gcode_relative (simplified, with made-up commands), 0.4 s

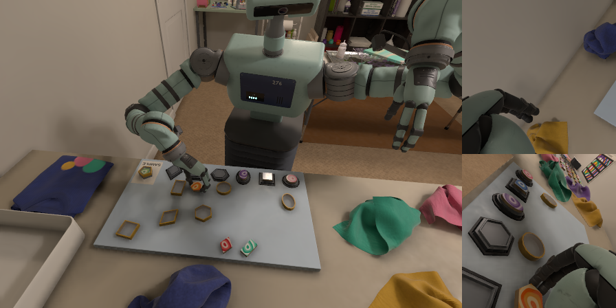R 506 -123 33, 0 0 -100, 17 99 0, 29, tips 12 17 105, 18 58 105, 3 59 105. L 480 291 306, 0 0 -100, -100 0 0, 81, tips 13 10 103, 18 -89 104, 3 -90 105. Base. Camera 925 90 560, -73 -20 -66, -28 96 2

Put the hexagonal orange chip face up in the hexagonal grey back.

T1 G91 G1 X-53.3 Y34.2 Z18.8 A-0.3 B0.1 C-7.0 S14.2
